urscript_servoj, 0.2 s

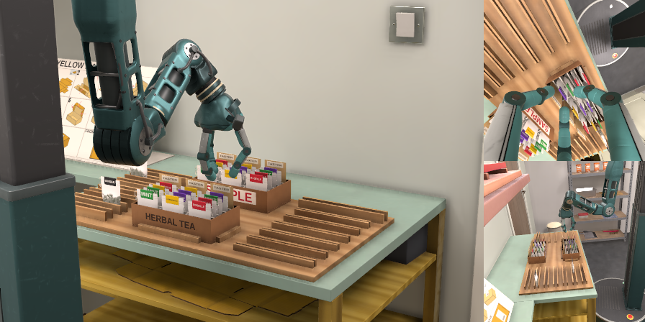R joints -24 1 120 -39 -104 -125, 386 63 151, -1 0 -100, -68 74 0, 36, tips 0 -27 153, 22 13 152, -23 13 153. Torso joints 760. Base. Camera -686 -1123 614, 67 70 -27, 72 -69 -1
servoj([-0.4160, 0.0258, 2.1021, -0.6755, -1.8109, -2.1781])
rq_move(192)
set_thumb([0.000, -0.027, 0.153])
set_index([0.022, 0.013, 0.152])
set_middle([-0.023, 0.013, 0.153])
set_torso([0.760])
set_base([0.000, 0.000, 0.0000])

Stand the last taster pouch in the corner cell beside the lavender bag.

servoj([-0.3774, -0.0736, 2.2606, -0.6673, -1.8339, -2.2492])
rq_move(179)
set_thumb([0.000, -0.031, 0.153])
set_index([0.026, 0.016, 0.152])
set_middle([-0.026, 0.016, 0.153])
set_base([0.000, 0.000, -0.0002])
